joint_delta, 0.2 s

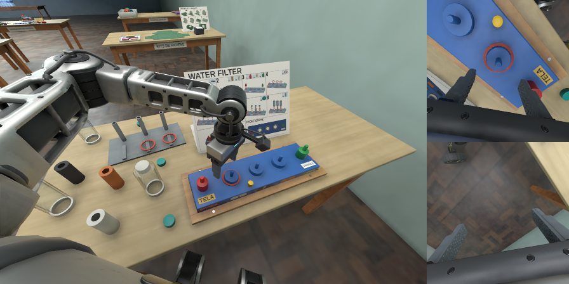R joints 138 90 -119 112 -83 107 -72, 330 -431 228, 1 1 -100, 100 9 1, 110. L joints 90 26 -98 109 -93 82 -31, 381 53 91, 0 0 -100, -91 41 0, 72. Torso joints 347. Base. Head 15 46. Camera 118 20 461, 67 18 -72, 26 -97 0

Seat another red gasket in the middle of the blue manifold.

R500500500500500500500500 L523590516529528521450500 E500500
